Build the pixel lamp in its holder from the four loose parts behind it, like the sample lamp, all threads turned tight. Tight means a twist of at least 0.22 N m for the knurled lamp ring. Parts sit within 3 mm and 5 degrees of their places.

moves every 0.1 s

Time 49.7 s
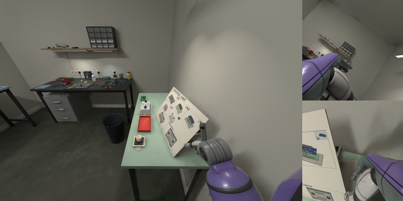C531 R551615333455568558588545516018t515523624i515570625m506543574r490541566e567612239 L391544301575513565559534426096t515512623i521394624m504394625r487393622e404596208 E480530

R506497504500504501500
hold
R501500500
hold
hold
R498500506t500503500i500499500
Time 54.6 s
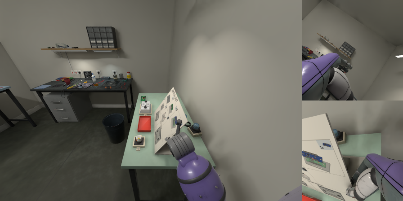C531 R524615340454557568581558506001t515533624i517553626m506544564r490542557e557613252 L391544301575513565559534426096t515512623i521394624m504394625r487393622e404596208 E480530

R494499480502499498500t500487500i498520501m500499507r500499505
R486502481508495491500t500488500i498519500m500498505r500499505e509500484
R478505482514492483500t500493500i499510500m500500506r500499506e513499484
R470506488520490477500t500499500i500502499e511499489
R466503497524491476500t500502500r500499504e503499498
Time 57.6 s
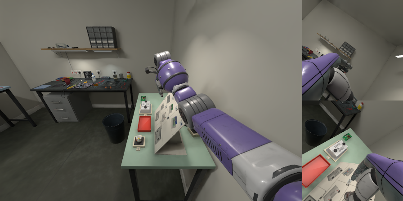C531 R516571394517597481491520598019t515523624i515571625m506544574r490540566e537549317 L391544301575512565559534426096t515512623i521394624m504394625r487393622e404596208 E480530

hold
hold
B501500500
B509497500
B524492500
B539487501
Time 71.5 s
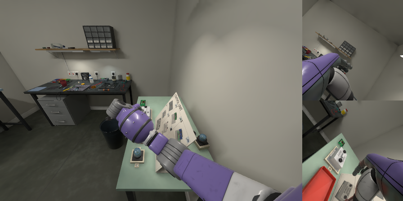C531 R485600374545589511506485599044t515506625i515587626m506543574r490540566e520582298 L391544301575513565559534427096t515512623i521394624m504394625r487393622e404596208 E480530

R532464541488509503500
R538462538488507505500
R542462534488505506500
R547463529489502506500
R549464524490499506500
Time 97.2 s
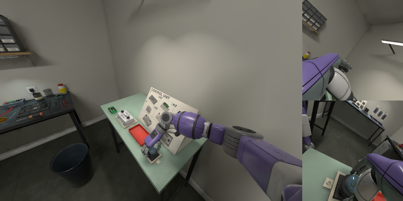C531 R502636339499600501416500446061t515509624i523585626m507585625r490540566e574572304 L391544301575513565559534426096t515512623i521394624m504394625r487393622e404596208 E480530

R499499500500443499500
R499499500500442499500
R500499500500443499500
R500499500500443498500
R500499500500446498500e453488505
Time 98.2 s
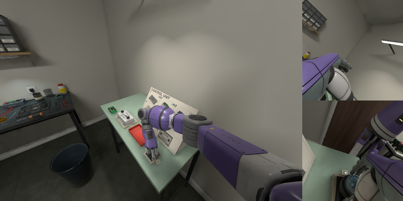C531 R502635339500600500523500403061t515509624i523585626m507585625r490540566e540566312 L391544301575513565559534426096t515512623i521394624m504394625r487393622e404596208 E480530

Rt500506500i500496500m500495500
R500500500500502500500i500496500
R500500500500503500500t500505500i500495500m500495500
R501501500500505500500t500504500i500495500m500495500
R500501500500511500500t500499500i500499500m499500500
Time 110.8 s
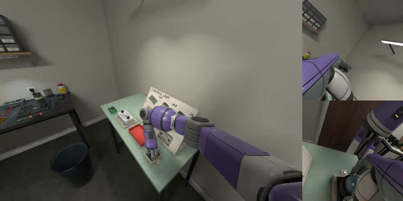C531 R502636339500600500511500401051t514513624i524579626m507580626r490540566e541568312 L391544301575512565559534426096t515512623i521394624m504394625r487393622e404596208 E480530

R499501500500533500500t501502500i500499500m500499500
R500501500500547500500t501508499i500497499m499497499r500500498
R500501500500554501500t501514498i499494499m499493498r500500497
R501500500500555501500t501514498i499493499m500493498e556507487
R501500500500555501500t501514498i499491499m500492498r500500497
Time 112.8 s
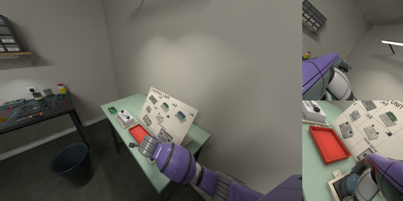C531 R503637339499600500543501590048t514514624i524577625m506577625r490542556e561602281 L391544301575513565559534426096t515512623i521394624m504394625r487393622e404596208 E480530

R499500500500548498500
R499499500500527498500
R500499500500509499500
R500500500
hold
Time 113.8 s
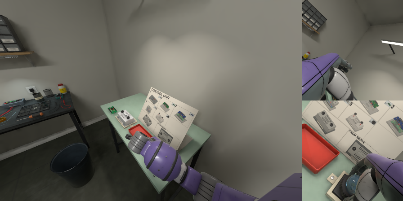C531 R502637339499600500567500574052t513512624i524579625m506579625r490542556e548604280 L391544301575512565559534426096t515512623i521394624m504394625r487393622e404596208 E480530

R500500500500467500500t500498500i500503500m500503500e536495502
R500500500500451500500t500496500i500505500m500506500r500499503
R501500500500444500500t501497500r500499505
R500500499500443500500t501499500i500503500r500499508e558476506
R500499500500442500500t501500500r500499506
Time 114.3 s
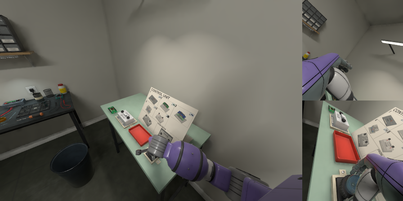C531 R502637339501600500484500599061t514508624i524584625m506585625r490540562e572597282 L391544301575512565559534426096t515512623i521394624m504394625r487393622e404596208 E480530

R500499500499443501500r500500505
R500500500499443501500t501500500
R500500500499444501500
R500499500499447501500r500500501e514458527
R500498501499450502500e504457532
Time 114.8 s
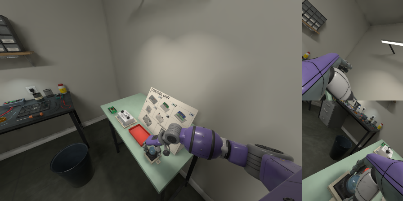C531 R502637338502600500409501541061t515509624i524584625m506585625r490541566e587579291 L391544301575512565559534426096t515512623i521394624m504394625r487393622e404596208 E480530

R502498503500454501500e493468527
R502499502499455501500
R500499501499452501500
R499500500499447501500
R498499500500443501500
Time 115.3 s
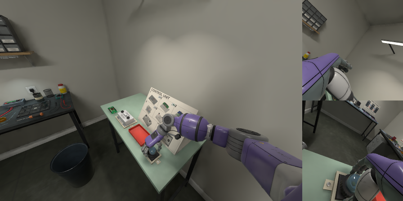C531 R502637339500600501410500457061t515509624i524584625m506585625r490540566e577573302 L391544301575513565559534426096t515512623i521394624m504394625r487393622e404596208 E480530

R499498500500442500500
R499499500499442499500e442491521
R500499500500443498500
R500499500500442498500
R500499500500443499500
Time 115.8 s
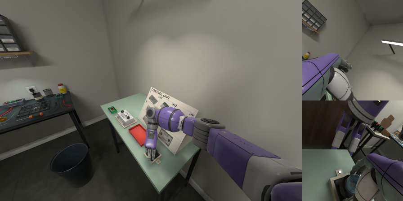C531 R502636338499600500490500401061t515509624i524584625m506585625r490540566e550569311 L391543301575513565559534426096t515512623i521394624m504394625r487393622e404596208 E480530

R500499500500453499500
R500499500500474498500
R501499501501492498500
hold
hold
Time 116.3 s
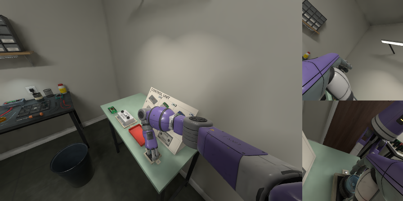C531 R502636339500600500524500403061t515509624i524584625m506585625r490540566e540567312 L391543301575513565559534426096t515512623i521394624m504394625r487393622e404596208 E480530

R500500500500502500500t500506500i500495500m500495500
R500500500500503500500
R500501500500503500500i500495500m500495500
R500501500500505500500t500504500i500495500m500495500
R500500500500511500500t500499500i500495500m500495500
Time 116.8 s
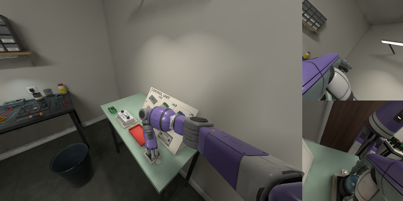C531 R502636339500600500517500401051t515513624i524579625m506579626r490540566e541568312 L391544301575512565559534426096t515512623i521394624m504394625r487393622e404596208 E480530

R500500500500518500500t500500501i500499500m500499500e512499501
R500501500500532500500t501509500i499497500m500496499r500500499
R500501501500546500500t502520497i499493499m500493498r500500497
R500501500500552500500t502524495i499489498m500489497
R500501500500554501500i499488498r500500497
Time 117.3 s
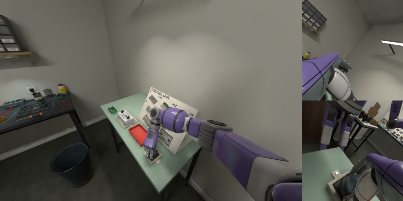C531 R502637339501600501449501414047t515516624i524578625m506578625r490540563e555570310 L391544301575513565559534426096t515512623i521394624m504394625r487393622e404596208 E480530

R500501500500555501500t501523495i498486498m500487497r500500497e555506484
R500501501500554501500
R500501501500553501500r500500497
R500501501500554501500
R501501501500550501500r500501497
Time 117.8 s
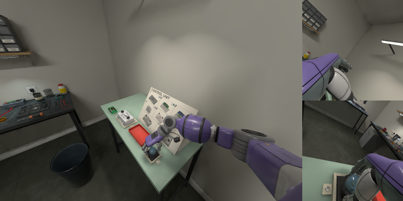C531 R502637339501600500400501492047t515515624i524578625m507578625r490541559e580572301 L391544301575512565559534426096t515512623i521394624m504394625r487393622e404596208 E480530

R500501500500547501500
R500501499500545500500e517513480
R500501499500545500500r500501498e507530473
R500501500500548500500
R500501501501551500500
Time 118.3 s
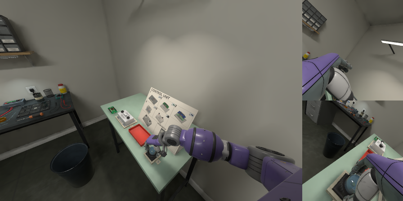C531 R502637339500600499427501569047t514515624i524577625m506578625r490542556e587580290 L391544301575512565559534426096t515512623i521394624m504394625r487393622e404596208 E480530

R500501501501553500500
R500501501501554500500
R501500502500555499500
R501500501500556499500
R501500501500553499500t508525495i498489498m499489497r500501500
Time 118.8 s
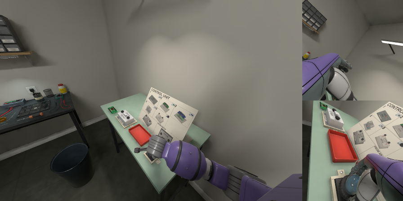C531 R503637339499600500514500599045t505516623i524576625m507575625r490542556e571597283 L391544301575513565559534426096t515512623i521394624m504394625r487393622e404596208 E480530

R499500500500546499500t514525496
R497500500500539499500t519525496e456510501
R496501500500531499500t522524496i498489498m499494498
R494501501500524499500t524522496
R494501501499518500500t514520497i499490498
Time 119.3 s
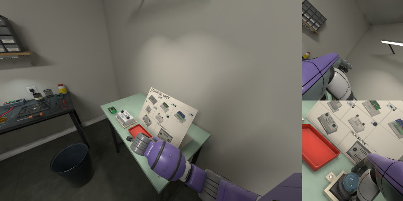C531 R503637339500600500565500576039t502519622i524576625m505572624r490543556e552602282 L391544301575513565559534427096t515512623i521394624m504394625r487393622e404596208 E480530

R495501501499512500500
R495501502500506500500
hold
Rt516518498m501494498
hold
Rt510511500i499493499m500496499
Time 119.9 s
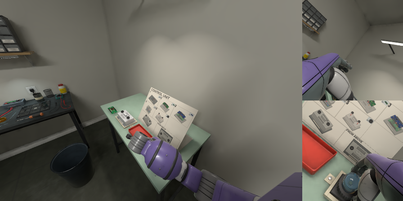C531 R503637339500600501571500571038t500521622i525576625m506572624r490543556e549603282 L391544301575513565559534427096t515512623i521394624m504394625r487393622e404596208 E480530

Rt502502500i500499500m499499500
R495502501499499500500t500499500i500501500m499501500
Rt501498500i500502500m500502500
R496501500499498500500t502498500i500502500m500502500
R497500500500495500500t503498500i500503500m500502500
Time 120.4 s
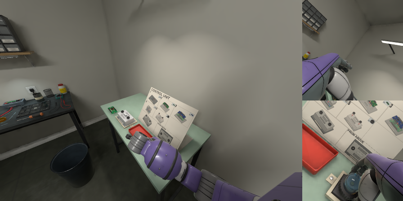C531 R503637339500600501570500572044t497518621i525578625m505575624r490543556e549603282 L391544301575513565559534426096t515512623i521394624m504394625r487393622e404596208 E480530

R498500500499487500500t508492502i500507500m500507501r500499503
R499501500499472500500t514488503i499508500m501512501r500499505
R499500500500460500500t517488503i499505500m501512501r500499505e543492503
R500500499500454500500t512494501m501505500r500499505
R500500498499453500500t505500500r500499505
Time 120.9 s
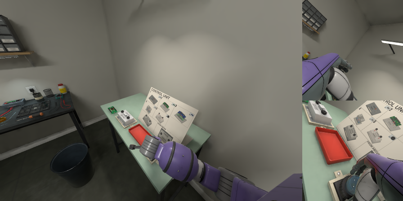C531 R502637339500600501517499599066t515505624i524585625m506588625r490542562e564600283 L391544301575512565559534426096t515512623i521394624m504394625r487393622e404596208 E480530

R500500499499452500500m500498500r500498504
R500500499500460500500t499502500e538477506
R501500499500477500500
hold
hold
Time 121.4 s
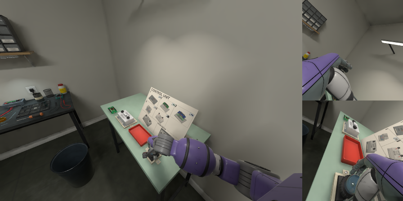C531 R502637339500600501471500596063t515507624i524585625m506586625r490540566e579592285 L391544301575513565559534426096t515512623i521394624m504394625r487393622e404596208 E480530

hold
R500500500500501500500t500506500i500495500m500496500
R500500500500502500500i500494500m500495500
R500500500499503500500t500506500m500495500
R500500500499505500500t500505500i500495500m500495500
R500500500500511500500i500495500m500495500
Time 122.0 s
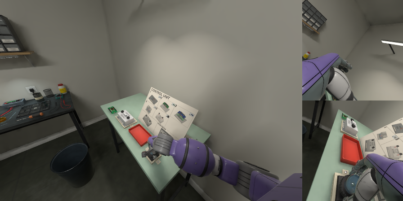C531 R502637339500600500476500597052t515513624i524580625m506581625r490540566e578592285 L391544301575513565559534426096t515512623i521394624m504394625r487393622e404596208 E480530

R500500500500517500500t500499500i500499500m500495500
R500500500500521500500t501501500m501500500
R499501500500523500500t503510499i499496499m500497499r500500499
R500501500500524500500t503520498i499491499m500493498r500500497
R500501500501524499500t503525496i499489499m499489498
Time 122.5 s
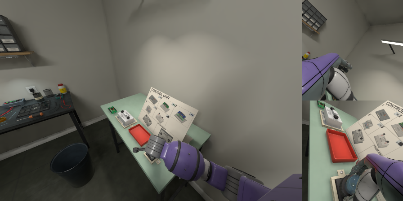C531 R502637339499600500512500599049t513514624i524578625m507578625r490540565e568598283 L391544301575513565559534426096t515512623i521394624m504394625r487393622e404596208 E480530

R501501500500524499500m499490498r500500497
R501501500500524500500t507524495i498488498m499488497r500500497
R500500501500515500500t510524496e485503502
Rt512524496i497488498r500500497
Rt514523496r500501497
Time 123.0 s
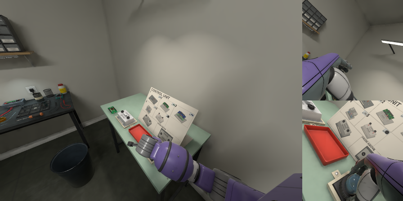C531 R503637339500600500540501591046t507516623i525577625m506577625r490540560e560601282 L391544301575513565559534426096t515512623i521394624m504394625r487393622e404596208 E480530

Rt515524496
Rt512518498i498491499m500492498
R500500500501503500500t504506500i499497500m500497500r500499501
Rt500499500i500501500m500501500
Rt500499500i500501500
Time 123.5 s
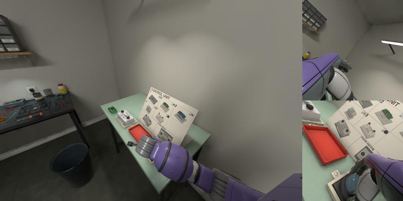C531 R503636339500600500542500591048t506515623i525578626m506578625r490540559e559601282 L391543301575513565559534426096t515512623i521394624m504394625r487393622e404596208 E480530

R499498500500500500500t501498500i500502500m500502500
R499490500t501498500i500502500m500503500
R500481500t502494500i500506500m500506500r500500502
R500473500t505490501i499510500m500511500r500500504
R502469501500499501500t506486501i499515500m500515500r500500505
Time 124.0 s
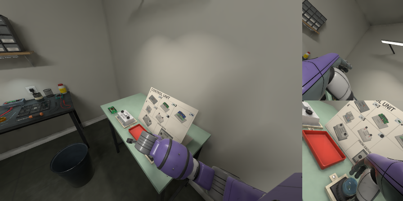C531 R503630339499600500542500591061t508508624i525584626m506585625r490540561e559600284 L391543301575512565559534426096t515512623i521394624m504394625r487393622e404596208 E480530

R508468504503497507500t506488501i499513500r500500504
R518470506506494515500r500500503e539493493
R528471508509490528500e567491476
R533471510511486537500t501500500
R532473510511487536500
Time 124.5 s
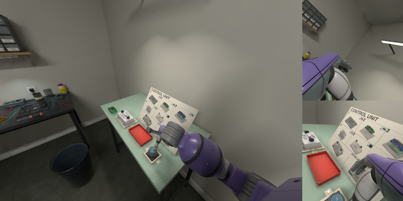C531 R511614342464593509529501596085t514496625i524597626m506596625r490540565e582596276 L391544301575512565559534426096t515512623i521394624m504394625r487393622e404596208 E480530

R528474510508490529500
R519482508504495517500
R511491506502498507500
R504498502
hold
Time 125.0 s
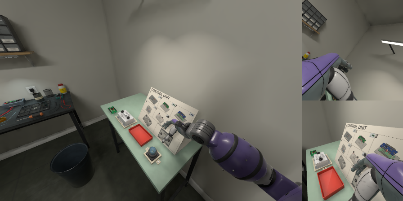C531 R519606346439579512519500598084t515497625i524597626m506596625r490540565e598588267 L391544301575512565559534426096t515512623i521394624m504394625r487393622e404596208 E480530

R500500500
hold
hold
hold
hold
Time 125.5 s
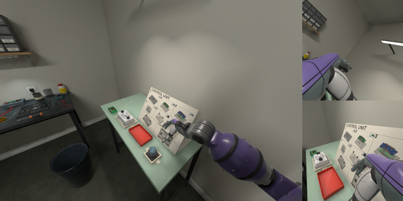C531 R519606346440579512519500598084t515497625i524597626m506596625r490540565e598588267 L391544301575513565559534426096t515512623i521394624m504394625r487393622e404596208 E480530

hold
hold
hold
hold
hold
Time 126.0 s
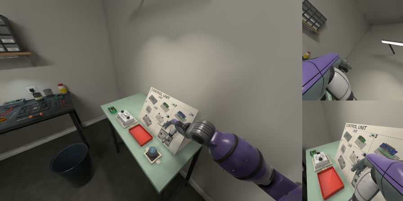C531 R519606346440579512519500598084t515497625i524597626m506596625r490540565e598588267 L391544301575513565559534426096t515512623i521394624m504394625r487393622e404596208 E480530

done
